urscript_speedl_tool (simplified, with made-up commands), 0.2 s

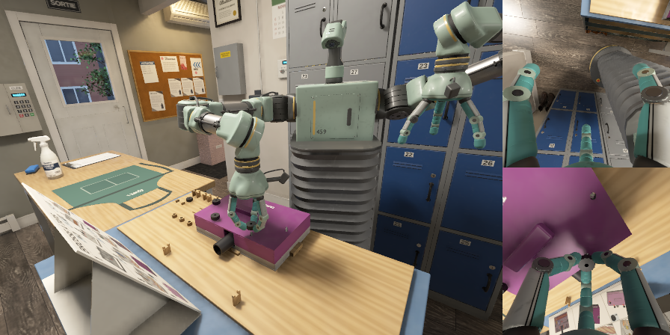R -25 337 511, -1 100 0, -34 0 -94, 19, tips 0 -17 146, 15 9 146, -16 9 146. L 451 158 569, 0 100 0, -100 0 4, 142, tips 0 82 147, 71 -41 147, -71 -41 147. Base. Camera 445, -2 34 94, 100 7 0

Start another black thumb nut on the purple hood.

right: speedl(in_tool([-0.009, 0.002, 0.022, -0.04, -0.01, -0.02]), a=5)
right: rq_move(247)
right: set_thumb([0.000, 0.000, 0.000])
right: set_index([0.000, 0.000, 0.000])
right: set_middle([0.006, -0.006, -0.009])
left: speedl(in_tool([0.000, 0.000, 0.000, 0.00, 0.00, 0.00]), a=5)
left: rq_move(0)
left: set_thumb([0.000, 0.000, 0.000])
left: set_index([0.000, 0.000, 0.000])
left: set_middle([0.000, 0.000, 0.000])
set_base([0.000, 0.000, 0.00])
